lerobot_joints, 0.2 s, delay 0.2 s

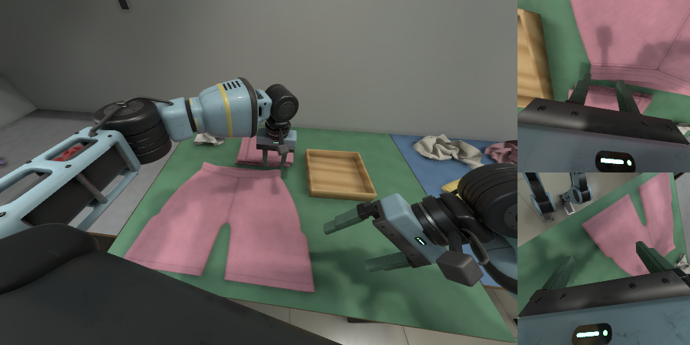R joints 74 40 -35 129 95 -96 81, 369 -115 139, -17 56 -81, 17 83 54, 110. L joints 117 17 -89 70 86 -88 62, 611 94 71, 0 1 -100, -16 99 1, 46. Torso joints 346. Base. Head 17 49. Camera 209 23 483, 63 19 -75, 29 -96 0
{"right_j1.pos": 74.2, "right_j2.pos": 40.1, "right_j3.pos": -34.9, "right_j4.pos": 128.8, "right_j5.pos": 94.8, "right_j6.pos": -96.2, "right_j7.pos": 80.7, "right_grip.pos": 100, "left_j1.pos": 116.7, "left_j2.pos": 16.7, "left_j3.pos": -89.0, "left_j4.pos": 69.6, "left_j5.pos": 85.5, "left_j6.pos": -88.4, "left_j7.pos": 62.1, "left_grip.pos": 41, "t1.pos": 345.5, "forward.pos": 0.0, "left.pos": 0.0, "turn_left.pos": 0.0, "pan.pos": 17.1, "tilt.pos": 48.7}

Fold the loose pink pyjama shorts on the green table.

{"right_j1.pos": 88.5, "right_j2.pos": 35.3, "right_j3.pos": -50.9, "right_j4.pos": 130.1, "right_j5.pos": 93.7, "right_j6.pos": -94.4, "right_j7.pos": 86.5, "right_grip.pos": 100, "left_j1.pos": 116.7, "left_j2.pos": 16.8, "left_j3.pos": -89.0, "left_j4.pos": 69.7, "left_j5.pos": 85.5, "left_j6.pos": -88.4, "left_j7.pos": 62.2, "left_grip.pos": 41, "t1.pos": 345.4, "forward.pos": 0.0, "left.pos": 0.1, "turn_left.pos": 0.0, "pan.pos": 17.0, "tilt.pos": 48.6}
